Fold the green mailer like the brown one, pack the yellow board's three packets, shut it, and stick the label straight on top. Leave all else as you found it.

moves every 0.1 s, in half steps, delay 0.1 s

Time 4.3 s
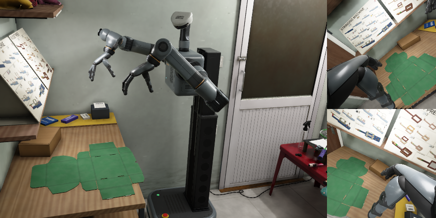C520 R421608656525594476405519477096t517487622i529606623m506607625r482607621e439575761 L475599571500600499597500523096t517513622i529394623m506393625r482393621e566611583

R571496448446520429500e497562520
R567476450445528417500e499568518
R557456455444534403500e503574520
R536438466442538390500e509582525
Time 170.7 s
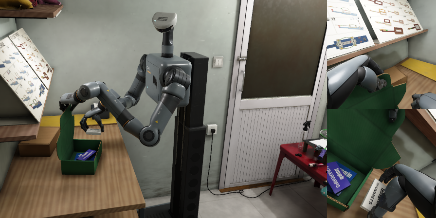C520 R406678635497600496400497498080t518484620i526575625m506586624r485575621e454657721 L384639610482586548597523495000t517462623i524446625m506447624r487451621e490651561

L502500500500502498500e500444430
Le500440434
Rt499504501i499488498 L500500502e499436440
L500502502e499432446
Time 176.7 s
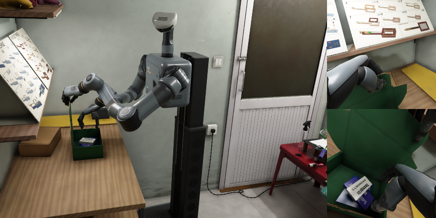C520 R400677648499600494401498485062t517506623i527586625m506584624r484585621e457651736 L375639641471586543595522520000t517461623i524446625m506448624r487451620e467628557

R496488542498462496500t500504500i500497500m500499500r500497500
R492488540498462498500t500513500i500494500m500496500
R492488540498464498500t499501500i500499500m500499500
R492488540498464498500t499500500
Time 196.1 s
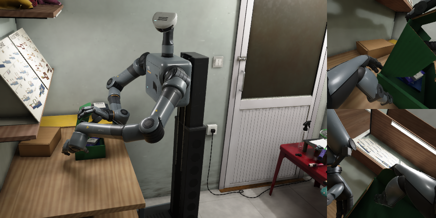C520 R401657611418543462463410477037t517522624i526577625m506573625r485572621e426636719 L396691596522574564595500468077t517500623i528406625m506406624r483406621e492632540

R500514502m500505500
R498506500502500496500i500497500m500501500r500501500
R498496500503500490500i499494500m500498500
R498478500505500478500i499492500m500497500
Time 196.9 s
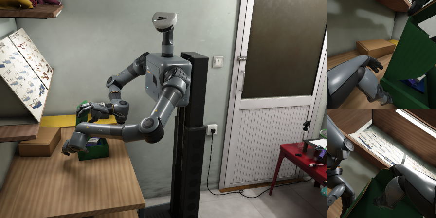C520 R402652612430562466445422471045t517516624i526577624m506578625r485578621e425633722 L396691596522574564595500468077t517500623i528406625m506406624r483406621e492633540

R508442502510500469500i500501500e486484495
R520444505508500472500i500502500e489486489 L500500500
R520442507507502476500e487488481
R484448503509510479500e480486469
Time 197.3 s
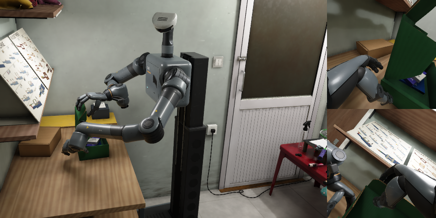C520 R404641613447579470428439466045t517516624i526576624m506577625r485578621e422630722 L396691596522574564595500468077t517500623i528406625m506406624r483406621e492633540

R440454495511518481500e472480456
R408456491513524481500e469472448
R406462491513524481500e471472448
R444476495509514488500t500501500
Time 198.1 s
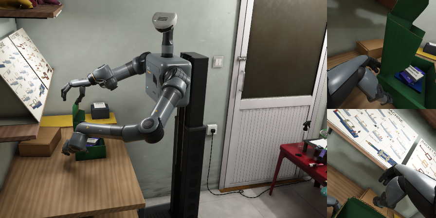C520 R387628612461591489412460475045t517516624i526577624m506577625r485578621e415623709 L396691596522574564595500468077t517500623i528406625m506406624r483406621e492633540

hold
R498502498
R498502500
hold
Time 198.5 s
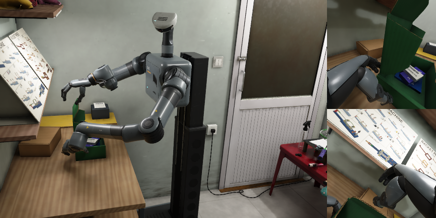C520 R387628612461591489412459475045t517516624i526577624m506577625r485578621e415623709 L396691596522574564595500468077t517500623i528406625m506406624r483406621e492633540

hold
hold
R485514489502500494500t500497500i500504500m500503500r500503500 L508502494
R473528480503500490500t500496500i500505500m500505500r500504500 L515502489
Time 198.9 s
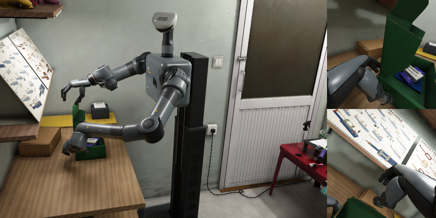C520 R387628612461591489412460474045t517516624i526577624m506577625r485578621e415623709 L396691596522574564595500468077t517500623i528406625m506406624r483406621e492633540

R487530485503498488500
R510526499503498490500t500497500
R529520510502500492500
R541514514
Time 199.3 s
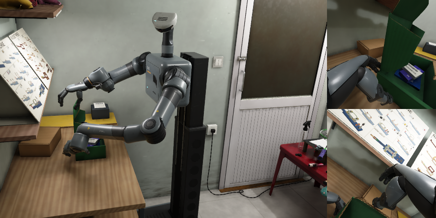C520 R386635610469595491409467473053t517512624i527582624m506582625r484582621e415625708 L398691595522574564595500468077t517500623i528406625m506406624r483406621e494632539

R545512513500500496500
R543514513502500496500e506508506
R543518511t499499500e506508506
R543520513e508512506
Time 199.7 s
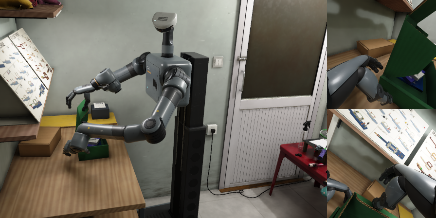C520 R395637613471595492408470473053t517512624i527582624m506582625r484582621e417627709 L398691595522574564595500468077t517500623i528406625m506406624r483406621e494632539

R543522513500500498500e510516507
R539526512e512516509
R537530510t500498500
R535532510
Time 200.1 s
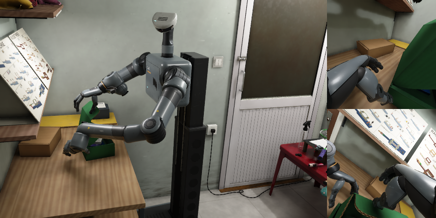C520 R404642615472596492408471473052t517513624i527582624m506582625r484582621e419630710 L398691595522574564595500468077t517500623i528406625m506406624r483406621e494633539

R531538510t500497500
R524540507
R514526505t500496500
hold
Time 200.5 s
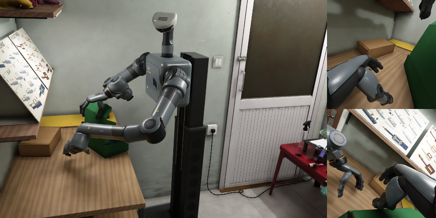C520 R410650617472596492408471473054t517511624i527582624m506582625r484582621e422634712 L398691595522574564595500468077t517500623i528406625m506406624r483406621e494632539

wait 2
Rt500501500
Rt500502500
R500498500 L502498500
hold
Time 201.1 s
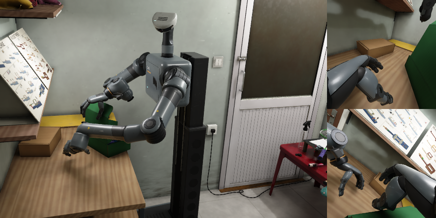C520 R410650617472596492408471473055t517510624i527582624m506582625r484582621e423634712 L398691595522574564595500468077t517500623i528406625m506406624r483406621e494632539

hold
hold
R500494502e498492502 L500496500e498490496
R502482502e498478502 L500482500e498476496
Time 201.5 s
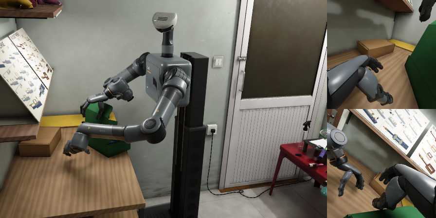C520 R410650617472596492408471473054t517511624i527582624m506582625r484582621e423634712 L398691595522574564595500468077t517500623i528406625m506406624r483406621e494632539

R502466500e498464500 L500464500e500464498
R500452500e498458498 L500452500e502456498
R500448500e498458496 L500450500e502456496
R500454500e500460498 L500456500e502458498
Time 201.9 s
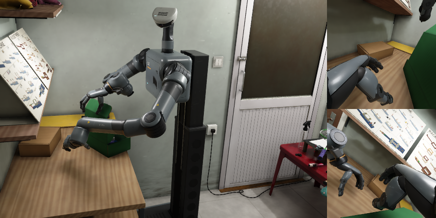C520 R410642617472596492408471473054t517511624i527582624m506582625r484582621e422628712 L398683595522574564595500468077t517500623i528406625m506406624r483406621e494625538

R500464500e502460500 L500464500e502462500
R500476500e502464504 L500476500e500468504
hold
hold
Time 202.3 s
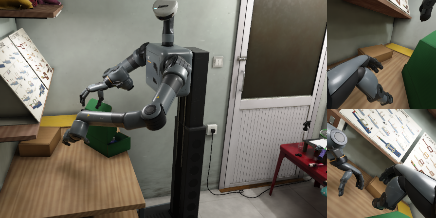C520 R411635617472596492408471473054t517511624i527582624m506582625r484582621e422619712 L398676595522574564595500468077t517500623i528406625m506406624r483406621e494617538

hold
hold
L500498500
R494496500 L516498497498500504500t500495500i499505500m500505500r500504500
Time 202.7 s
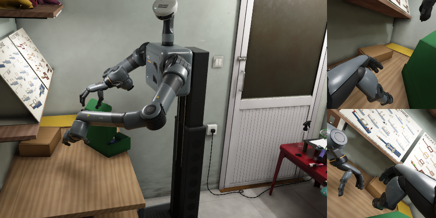C520 R410635617472596492408471473054t517511624i527582624m506582625r484582621e422619713 L398676595522574564595500468077t517500623i528406625m506406624r483406621e494617538

R478492497 L555498489491504510500t500489500i499511500m500511500r501509500
R464488492500498500500 L589500481487506513500t500487500i499513500m500512500r501511500
R461488490 L601500480485508515500t500488500i499513500m500512500r501511500
R461488490500498498500 L603502482485508515500t500489500i499511500m500511500r501512500
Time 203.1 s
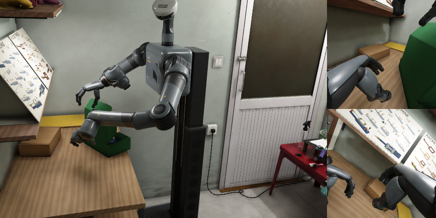C520 R405633616472596492408471472054t517511624i527582624m506582625r484582621e421618713 L411676592518580557594504465056t517490623i527418625m506417624r484415621e504614533

R456488493 L601502486485510513500t500497500i500502500m500501500r501507500
R456488493500498498500e490480501 L596502498485510515500t500502500i500501500m500500501r500501500e575452478
R456488493 L591502513483510517500t500498500i500502500m500503500r500503500
R458486492500498500500 L590504529481510517500m500505500
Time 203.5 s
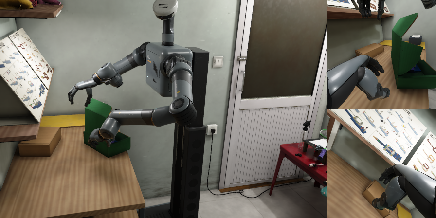C520 R396631614474596492408473471054t517511624i527582624m506582625r484582621e419615713 L432677590511588546590511458046t517485624i526423625m506422625r485423621e523606527

R460488492 L589502547481512519500t500495500
R458486492500498500500 L587500559481512521500t500495500i500503500
R458488492 L582500563479512523500t501486498i499508499m500504499
R464490494500498498500 L578500563479512523500t499500500i500501500m500500501
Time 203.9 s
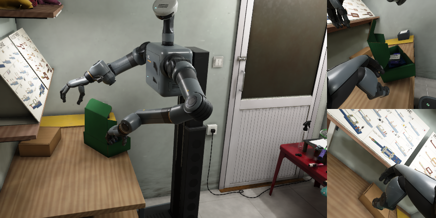C520 R387628612475596492409473470054t517511624i527582624m506582625r484582621e418612712 L451678600501595532584516448036t517480624i526427625m506427624r485426621e538601528

R482494497 L573502558481512521500t499502500i500498500m500499500
L563502556481510519500t499506501e569528546
L541504556483510517500m500499500e547536545
L513506555483508515500e525554548
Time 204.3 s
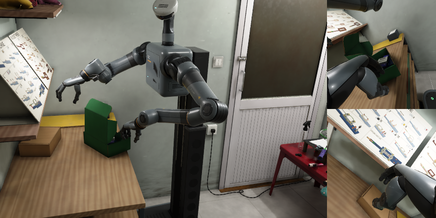C520 R383627611476597492409474469054t517511624i527582624m506582625r484582621e417611712 L466678613489598518577520439036t517479623i526427624m506426624r485426621e556608538

L481508555487508513500
L459508554489506511500
L447508553489506509500
L451508549491506510500
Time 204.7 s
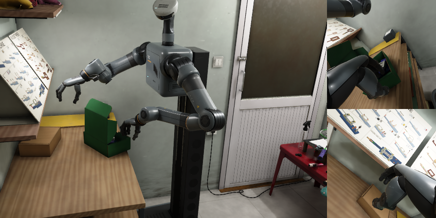C520 R383627611476597492409474469054t517511624i527582624m506582625r484582621e417611712 L460680624481598509571520433037t516480624i526427624m506426625r485426621e556622548

L472504528
hold
hold
hold
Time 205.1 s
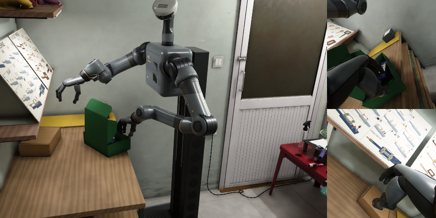C520 R383627611476597492409474469054t517511624i527582624m506582625r484582621e417611712 L455681630478597507569521431037t516480624i526427625m506426625r485426621e550631553

L500500500
hold
L496512498498500500500
L491532489498500502500t500499500m500501500r500501500
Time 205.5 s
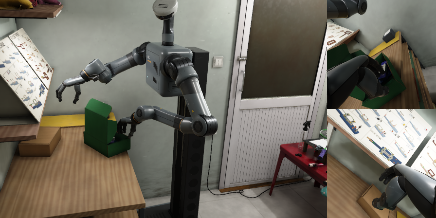C520 R383627611476597492409474469054t517511624i527582624m506582625r484582621e417611712 L455681629478597507569521431037t516480624i526427625m506426625r485426621e550631553

L489546487498500504500t500494500i500504500m500505500r501506500
L492548492498500504500
L498536498498498502500t500495500i500504500m500505500r501506500
L500520500t500495500i500504500m500505500r501506500
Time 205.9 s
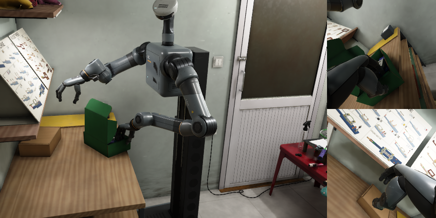C520 R383627611476597492409474469054t517511624i527582624m506582625r484582621e417611712 L453690627476597505569521430028t517475624i526430624m506430625r486432621e550632554

L500506500498500500500t500496500i500504500m500505500r501506500
L500500500t500496500i500504500m500505500r501506500
Lt500496500i500504500m500505500r501506500
Lt500495500i500504500m500505500r501506500
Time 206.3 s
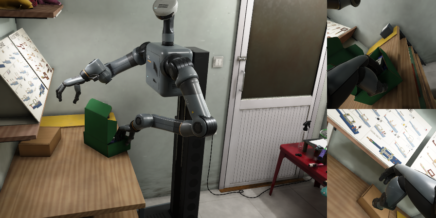C520 R383627611476597492409474469054t517511624i527582624m506582625r484582621e417611712 L453692627476597504569520430019t517470624i525434625m506436625r486438621e550633556

Lt500495500i500504500m500505500r500501499
Lt500495500i500505500m500506500
L494500496498502500500t500500499i500505500m500506500
L483500489496506502500t500501500i500505500m500503500
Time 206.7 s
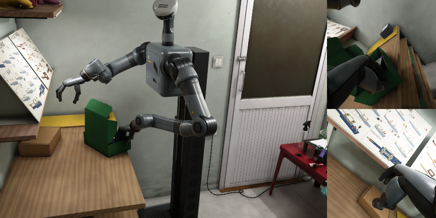C520 R383627611476597492409474469054t517511624i527582624m506582625r484582621e417611712 L453692627476597504569520430009t517466624i525440625m506442625r486440621e550633556

L473502482494510502500i500505500m500500499
L467502478492514502500i500505500
L463502478490514501500i500505500
L461500476490514501500t501493498i500502499m500502499
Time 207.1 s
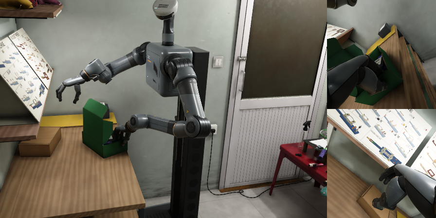C520 R383627611476597492409474469054t517511624i527582624m506582625r484582621e417611712 L447692623475597501563517424009t516469624i524444625m506443625r486440621e542632550

L461500476490516501500t502485495i500506497m500505498r500501500
L459500476490516501500t502478492i499509495m500507497r500502500
L457500475490516503500t502478492i499511495
L457500475492516504500t502480493r500502499
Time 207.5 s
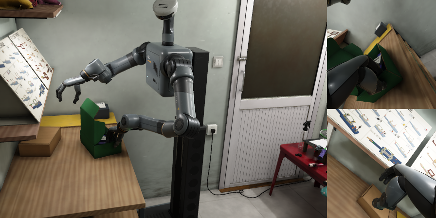C520 R383627611476597492409474469054t517511624i527582624m506582625r484582621e417611712 L438692617473596496553511416005t516466623i524445624m506443624r486441621e529629543

L457500475492516504500m500507497r500503499
L457500475490516503500
L459500478490514503500t503480493r500502499
L459500478492514504500
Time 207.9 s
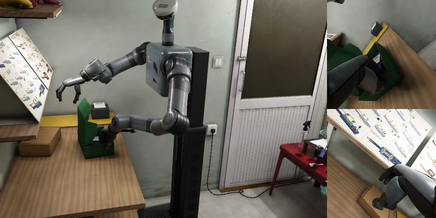C520 R383627611476597492409474469054t517511624i527582624m506582625r484582621e417611712 L429692612470595493543506410004t516465623i524445624m506444624r486442621e517623537

L459500478492514506500
L461500478492514506500
L465500482492512504500
L467500484494510504500
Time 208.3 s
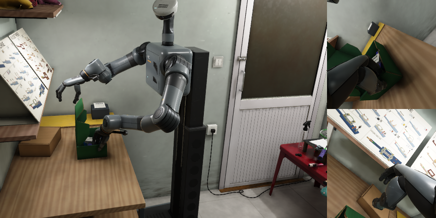C520 R383627611476597492409474469054t517511624i527582624m506582625r484582621e417611712 L420692607466594490533502406004t516466623i524445624m506444624r486442620e507618535

L477500489496508504500
hold
hold
hold
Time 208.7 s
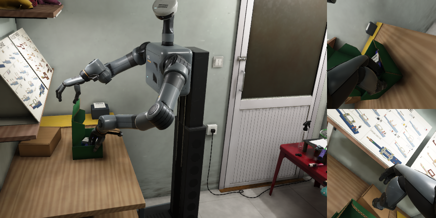C520 R383627611476597492409474469054t517511624i527582624m506582625r484582621e417611712 L416692605464593489529500404004t516466623i524446624m506444624r486442620e501614534

hold
L494492500500500492500t503476491i499512496m500508497r500501500
L486484497503500482500t504471488i499515494m500509496r500502500
L482478495505500478500t504471487i499515493m500510495
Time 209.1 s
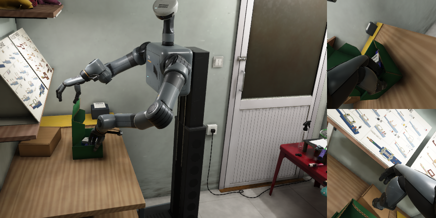C520 R383627611476597492409474469054t517511624i527582624m506582625r484582621e417611712 L415691605468594490529500404004t516465623i524446624m506444624r486442620e500613534

L486480497505500480500t505470487i499516493m500511495
L488480497503500482500r500503499
L490482497503500482500
L490486497503500486500
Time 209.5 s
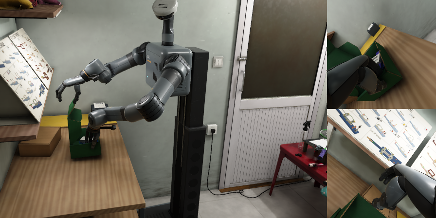C520 R383627611476597492409474469054t517511624i527582624m506582625r484582621e417611712 L412687604482598493529499404004t516465623i524446624m506444624r486443620e491605533

L490488499503500488500
L490490497503500490500
L492490500503500490500
L492492498503500490500
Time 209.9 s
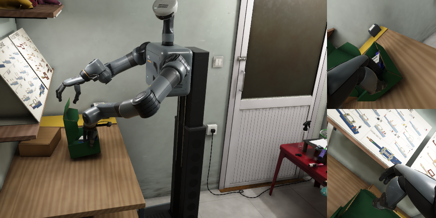C520 R383627611476597492409474469054t517511624i527582624m506582625r484582621e417611712 L410685603490599496529498404004t516465623i524446624m506445624r487443620e486602534

L492492500502500492500
hold
L498496500500500498500
hold
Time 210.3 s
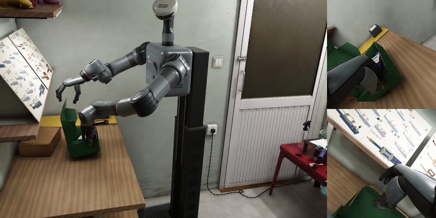C520 R383627611476597492409474469054t517511624i527582624m506582625r484582621e417611712 L409683603495600497528498404004t517465624i524446624m506445624r487443620e484602535

hold
hold
L498498500500500496500
L494496498502500494500
L492492498502500492500
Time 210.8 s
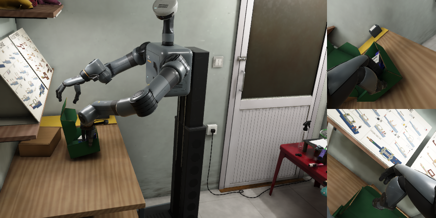C520 R383627611476597492409474469054t517511624i527582624m506582625r484582621e417611712 L409683603497600497528498404004t517465624i524446624m506445624r487443620e483601535

L492494500502500492500
L492494498502498492500
L492492498500500492500
L492492498500500492500
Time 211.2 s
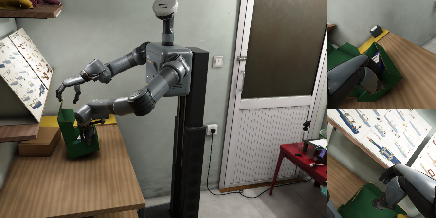C520 R383627611476597492409474469054t517511624i527582624m506582625r484582621e417611712 L408682603502600499529499404004t517465624i524446624m506445624r487443620e481601536

L492494500502500492500
hold
L500498500500500498500
hold
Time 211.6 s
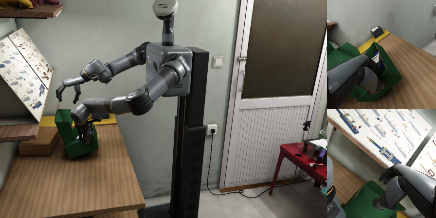C520 R383627611476597492409474469054t517511624i527582624m506582625r484582621e417611712 L406681602507600500528498404004t517465624i524446624m506445624r487443620e479601538

hold
L496498500500500498500e492494504
L492496500502500494500
L492494500502500492500
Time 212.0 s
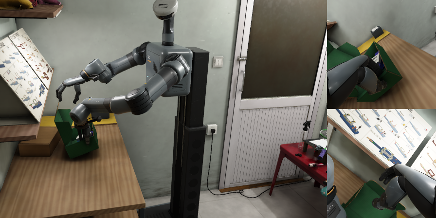C520 R383627611476597492409474469054t517511624i527582624m506582625r484582621e417611712 L406680602508600500528498404004t517465624i524446624m506445624r487443620e479601538

L492494498500500492500
L492494498500500492500
L492494498502500492500
L492494500502500494500
